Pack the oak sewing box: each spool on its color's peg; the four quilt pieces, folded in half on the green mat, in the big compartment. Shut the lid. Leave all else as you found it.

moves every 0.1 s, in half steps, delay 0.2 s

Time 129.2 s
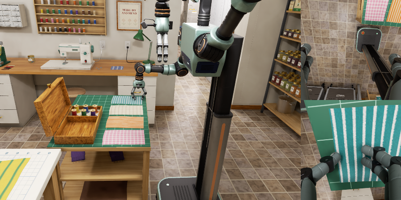C523 R482673667498600500400498499034t500474646i512525646m488525647e561617682 L510551494500600500493500600126t500575645i512426647m488426647e587483478

R502506500
R502498500
hold
hold
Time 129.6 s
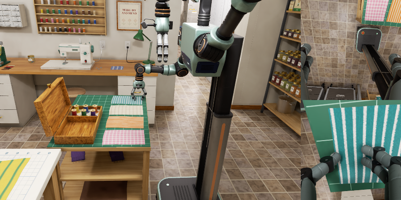C523 R482674667498600500400498499034t500474645i512525646m488525647e561617682 L510551494500600500493500600126t500575645i512426647m488426647e587483478

hold
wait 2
Rt500501500
R502500500
hold
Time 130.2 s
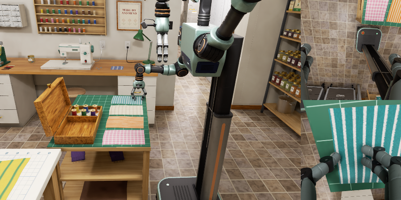C523 R482674667498600500400498499034t500474646i512525646m488525647e561617682 L510551494500600500493500600126t500575645i512426647m488426647e587483478

R502502500
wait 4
Rt500505500i500496500m500495500
hold
Ri500496500m500495500
Rt500500499i500496500m500495500
R498500500t500499500i500496500m500495500
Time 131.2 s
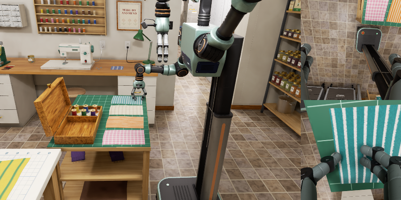C523 R482674667499600500400499499030t500475646i512523646m488522647e561617682 L510551494500600500493500600126t500575645i512426647m488426647e587483478

Ri500496500m500495500
Ri500496500m500495500
Rt500501500i500496500m500495500
Ri500496500m500495500
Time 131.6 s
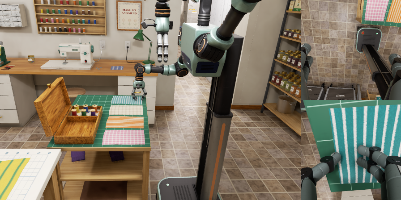C523 R482674667499600500400499499026t500474646i512518646m488516647e561617682 L510551494500600500493500600126t500575645i512426647m488426647e587483478

Ri500496500m500495500
Ri500496500m500495500
Ri500495500m500495500
Ri500495500m500494500
